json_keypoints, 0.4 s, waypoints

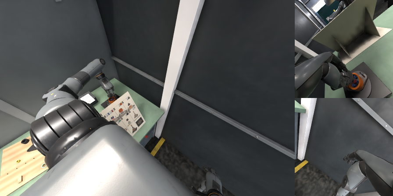R 293 -197 834, 1 1 -100, 100 0 1, 96, tips 17 -13 122, 29 106 123, 6 107 125, -18 107 121. L 307 618 941, 0 0 -100, -1 100 0, 15, tips 17 -31 123, 25 -63 125, 6 -63 124, -13 -42 57. Base. Head 40 52. Camera 107 49 1544, 48 40 -78, 64 -77 0
{"right": {"points": [291.7, -197.8, 954.4, 234.7, -197.0, 833.9, 350.7, -196.9, 834.9], "thumb": [16.8, -12.8, 121.9], "index": [29.1, 106.0, 123.5], "middle": [5.6, 107.0, 124.6], "ring": [-18.0, 106.8, 121.1]}, "left": {"points": [307.8, 618.2, 1061.5, 307.3, 635.8, 941.5, 307.6, 600.9, 941.4], "thumb": [16.8, -31.3, 123.5], "index": [24.9, -62.8, 124.8], "middle": [5.6, -62.7, 124.3], "ring": [-13.5, -41.9, 56.8]}, "base": [0.0, 0.0, 0.000], "head": [0.698, 0.900]}

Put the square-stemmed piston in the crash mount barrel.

{"right": {"points": [292.6, -198.0, 954.1, 235.5, -197.1, 833.6, 351.5, -197.0, 834.5], "thumb": [16.8, -12.7, 121.9], "index": [29.1, 105.9, 123.5]}, "left": {"points": [305.8, 617.2, 1045.0, 305.3, 627.5, 925.0, 305.6, 607.2, 925.0], "thumb": [18.7, -47.2, 118.6], "index": [23.9, -53.8, 122.0], "middle": [5.6, -55.1, 121.4], "ring": [-13.2, -41.1, 57.3]}, "base": [0.2, 0.0, 0.000]}
